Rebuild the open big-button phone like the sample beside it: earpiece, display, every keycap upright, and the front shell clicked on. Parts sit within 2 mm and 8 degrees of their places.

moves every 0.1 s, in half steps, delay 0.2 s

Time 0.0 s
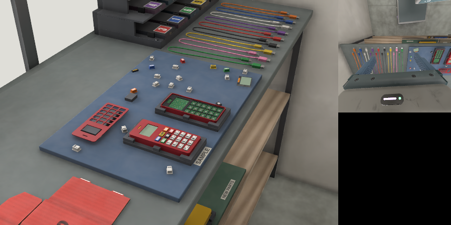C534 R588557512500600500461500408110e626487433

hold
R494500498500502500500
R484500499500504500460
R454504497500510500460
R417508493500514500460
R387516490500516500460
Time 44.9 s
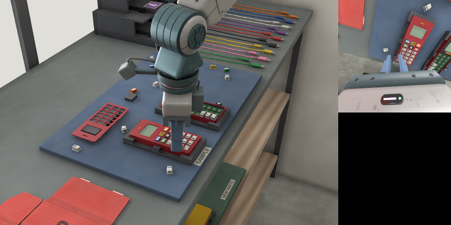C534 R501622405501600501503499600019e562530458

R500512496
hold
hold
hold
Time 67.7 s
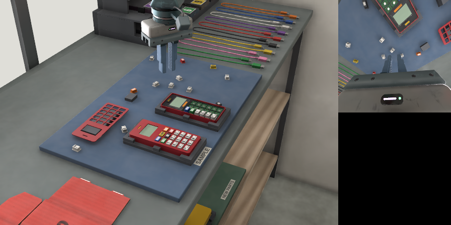C534 R497620483501600500409501458014e570518453

R463508618500560500500
R470514602502558500500
R480522569502544502500
R488526539502528502500
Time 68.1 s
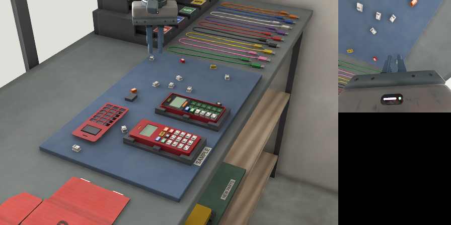C534 R490621508501600500400501499014e563534463

R495520514
R496512504500504500500
hold
hold
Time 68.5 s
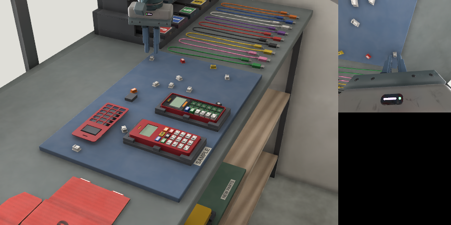C534 R488626515501600501401501517014e559546467

hold
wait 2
R500510498
R500518498
R500520500
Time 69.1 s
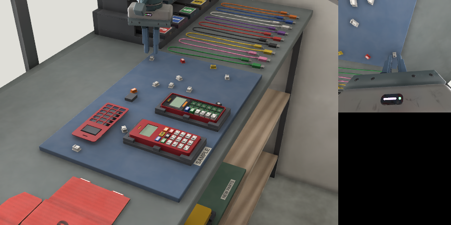C534 R488626515501600500402501517014e558547467

R500516500
R502512500
R502508500
hold
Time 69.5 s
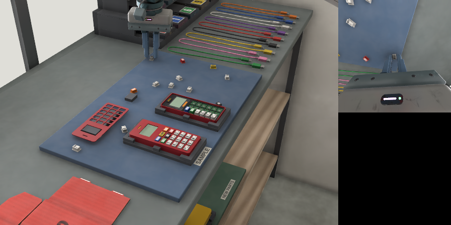C534 R488629515501600500402501517014e558548467

hold
R500500500500500500492
hold
hold
